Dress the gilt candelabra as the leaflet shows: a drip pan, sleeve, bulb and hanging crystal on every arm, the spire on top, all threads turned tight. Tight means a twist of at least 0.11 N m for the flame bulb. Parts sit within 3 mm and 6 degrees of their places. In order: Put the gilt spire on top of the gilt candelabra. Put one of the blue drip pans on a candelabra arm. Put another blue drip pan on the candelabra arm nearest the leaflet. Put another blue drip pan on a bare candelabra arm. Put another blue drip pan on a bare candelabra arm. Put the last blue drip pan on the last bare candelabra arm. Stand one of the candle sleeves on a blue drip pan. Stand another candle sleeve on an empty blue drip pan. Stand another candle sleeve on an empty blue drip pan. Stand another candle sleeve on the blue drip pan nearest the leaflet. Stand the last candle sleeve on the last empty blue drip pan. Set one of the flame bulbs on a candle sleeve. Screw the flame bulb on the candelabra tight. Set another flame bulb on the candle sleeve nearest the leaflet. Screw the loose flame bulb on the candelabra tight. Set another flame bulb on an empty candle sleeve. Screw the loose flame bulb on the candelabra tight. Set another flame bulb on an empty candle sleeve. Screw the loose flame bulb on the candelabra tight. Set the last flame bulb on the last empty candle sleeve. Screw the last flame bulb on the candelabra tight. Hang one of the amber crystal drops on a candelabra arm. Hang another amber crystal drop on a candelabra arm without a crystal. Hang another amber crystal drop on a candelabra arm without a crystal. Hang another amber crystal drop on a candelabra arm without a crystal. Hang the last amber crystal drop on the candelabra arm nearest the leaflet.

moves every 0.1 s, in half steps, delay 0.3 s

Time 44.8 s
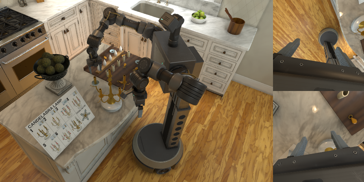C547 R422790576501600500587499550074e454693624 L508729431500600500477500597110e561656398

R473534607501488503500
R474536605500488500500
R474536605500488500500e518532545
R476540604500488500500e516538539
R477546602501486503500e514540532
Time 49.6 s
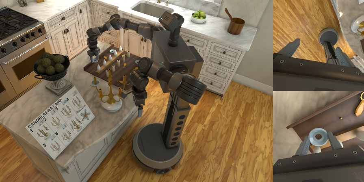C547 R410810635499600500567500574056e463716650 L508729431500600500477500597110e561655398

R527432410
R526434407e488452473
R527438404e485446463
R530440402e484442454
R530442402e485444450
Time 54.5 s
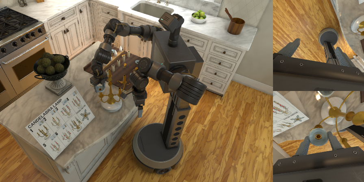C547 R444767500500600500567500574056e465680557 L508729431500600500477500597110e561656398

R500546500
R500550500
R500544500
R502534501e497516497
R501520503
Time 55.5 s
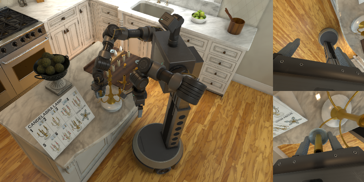C547 R444782500500600500567500574056e462690555 L508729431500600500477500597110e561656398

hold
hold
hold
hold
hold
hold
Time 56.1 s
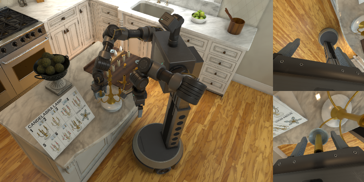C547 R444782500500600500567500574074e462690555 L508729431500600500477500597110e561656398

hold
R499492502
R499482502
R499464502
R497450508
R488438521
R477436541
R468442561
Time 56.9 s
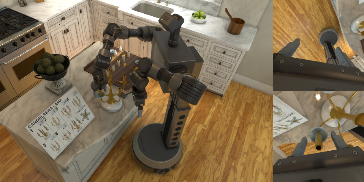C547 R444775500500600500567500574074e463685557 L508729431500600500477500597110e561656398

R463454576
R461466592
R461476601e485474586
R464486604e489478587
R467492607e490484590
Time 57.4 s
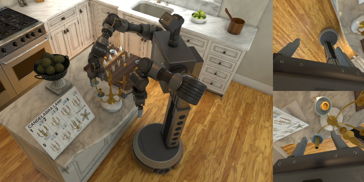C547 R434761520500600500567500574074e460676572 L508729431500600500477500597110e561656398

R473498609e491492592
R476504610e495496594
R480510612e499500593
R482514612e502504592
R486516614e506506591
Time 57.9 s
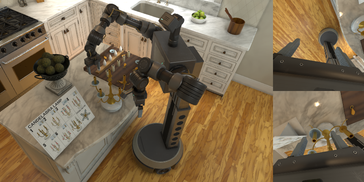C547 R427761548500600500567500574074e458672597 L508729431500600500477500597110e561656398

R491520611e511508591
R495522611e514512587
R499526612500500500503
R502528611e516534593
R504530611e521538592
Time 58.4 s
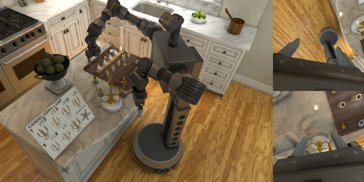C547 R424765575500600500567500574074e460674622 L508729431500600500477500597110e561655398

R507534613
R511536610
R514536606
R514536605
R516538605
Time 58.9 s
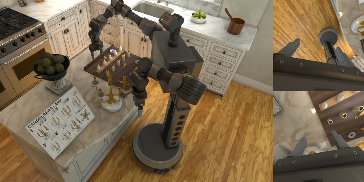C547 R425774605500600499567500574077e466683645 L508729431500600500477500597110e561656398

R518542606e541548569
R518544606e543552566
R521546605
R523546603
R522546601e545546547
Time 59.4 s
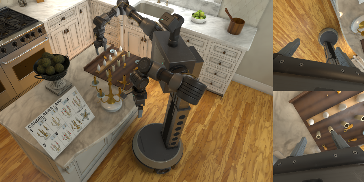C547 R430785635500600499567500574077e477694664 L508729431500600500477500597110e561656398

R522548601
R522550601
R523550599e536542530
R523552599e535542527
R522552601e529538521
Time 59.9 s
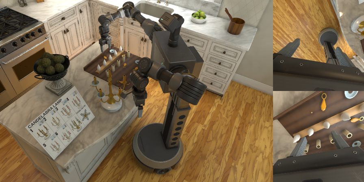C547 R435797660500600499567500574077e489705676 L508729431500600500477500597110e561656398

R520552600e520536515
R516554599
R515554596
R510550586
R507542572
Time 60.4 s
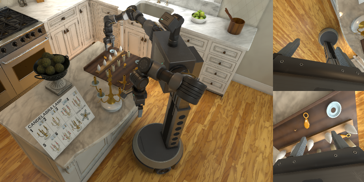C547 R441811687501600499567500574077e495715681 L508729431500600500477500597110e561656398

R504528550
R502518530
R502508513
hold
R500498500
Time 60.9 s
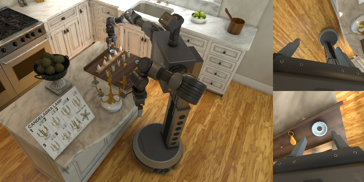C547 R443821704500600499567500574077e491720678 L508729431500600500477500597110e561656398

hold
hold
R498508499
R498516499
R500528500
R500538500500500500492
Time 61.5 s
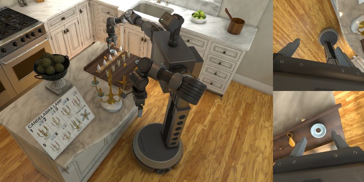C547 R443821704500600500567500574077e491721678 L508729431500600500477500597110e561656398

R501544498
R500542500500500500495
R500530500
R500518500
R500506500
